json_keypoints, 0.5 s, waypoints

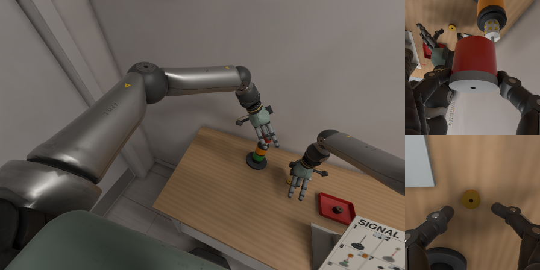R 619 -303 48, 1 0 -100, -100 -1 -1, 47, tips 0 -33 145, 23 102 129, 0 32 147, -23 103 129. L 668 -108 285, 11 -57 -82, 98 18 0, 51, tips 0 37 145, 23 -79 145, 0 -31 146, -23 -79 145. Base. Camera 134 23 777, 64 21 -74, 31 -95 0
{"right": {"points": [618.5, -302.6, 168.0, 652.8, -302.6, 48.2, 585.5, -302.9, 47.8], "thumb": [0.0, -33.1, 144.6], "index": [23.0, 102.3, 129.4], "middle": [0.0, 31.9, 146.7], "ring": [-23.0, 102.5, 129.3]}, "left": {"points": [655.3, -39.5, 382.9, 703.0, -101.2, 285.1, 633.4, -114.2, 285.0], "thumb": [0.0, 37.0, 144.7], "index": [23.0, -78.9, 145.2], "middle": [0.0, -31.5, 146.4], "ring": [-23.0, -78.9, 145.2]}, "base": [0.0, 0.0, 0.000]}

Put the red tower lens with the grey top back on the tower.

{"right": {"points": [618.6, -302.4, 168.5, 653.2, -302.4, 48.7, 585.6, -302.7, 48.3], "index": [23.0, 102.3, 129.5], "middle": [0.0, 31.6, 146.7], "ring": [-23.0, 102.6, 129.5]}, "left": {"points": [685.3, -54.3, 365.8, 731.2, -113.3, 267.8, 677.2, -128.1, 267.5], "thumb": [0.0, 16.6, 139.9], "index": [23.0, -79.3, 144.8], "middle": [0.0, -0.5, 136.4], "ring": [-23.0, -79.3, 144.8]}, "base": [0.0, 0.2, 0.000]}
